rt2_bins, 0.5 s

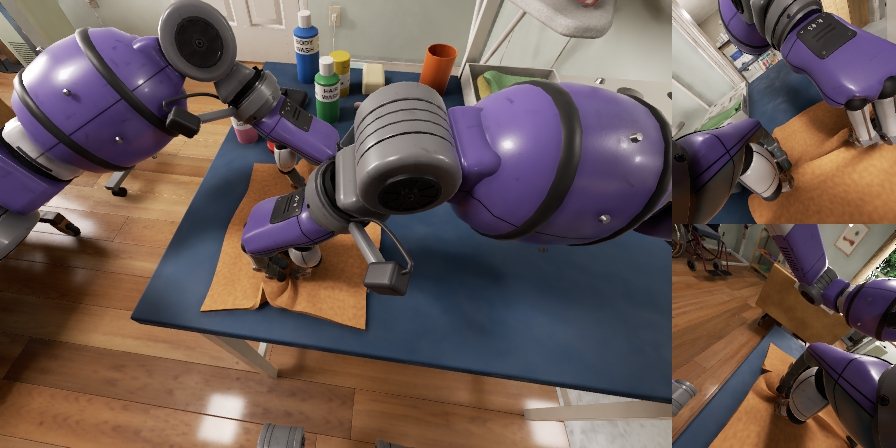R 344 89 17, 0 0 -100, 0 100 0, 5, tips 15 37 123, 21 57 125, 4 58 125, -12 54 122. L 478 84 17, 0 -1 -100, 1 100 -1, 7, tips 16 -38 122, 21 -59 125, 4 -61 124, -13 -55 122. Base. Head 8 56. Camera 197 10 355, 55 8 -83, 14 -99 0

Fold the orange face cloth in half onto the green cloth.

0 128 128 134 128 128 128 255 129 129 127 129 127 127 128 128 128 128 127 128 128 128 135 128 128 129 255 128 126 128 128 130 128 128 129 128 128 129 128 128 128 128 128 128
